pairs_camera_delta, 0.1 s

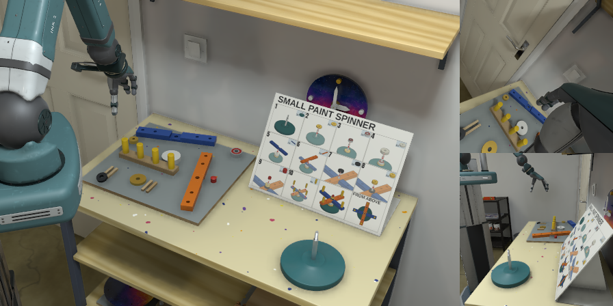R -297 -146 1640, -2 82 57, 22 -55 80, 96, tips 15 -12 123, 21 106 124, 4 106 125. Camera 1135, 2 -82 -57

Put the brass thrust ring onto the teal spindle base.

position x=+0 y=+18 z=+12 rotation rx=+0.0 ry=+0.1 rz=+0.0 thumb thumb_x=+0 thumb_y=+0 thumb_z=+0 index index_x=+0 index_y=+0 index_z=+0
